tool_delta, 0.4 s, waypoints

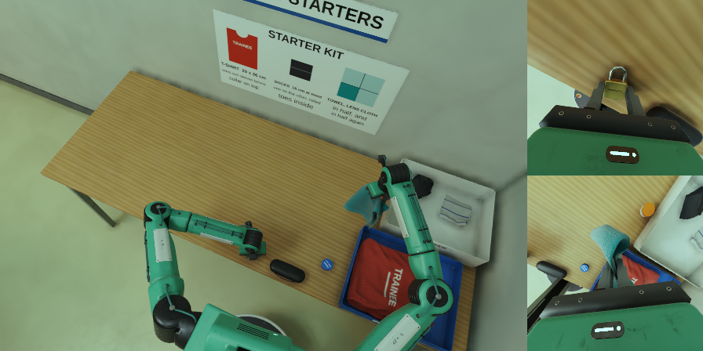R 458 1141 543, 3 99 11, 95 -7 31, 8. L -10 1466 402, 0 100 -1, 100 0 2, 39. Base. Camera 2303, 2 88 48, 100 -3 0

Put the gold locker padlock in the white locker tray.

R500500500500500501496 L501500489500500500490 B500500500
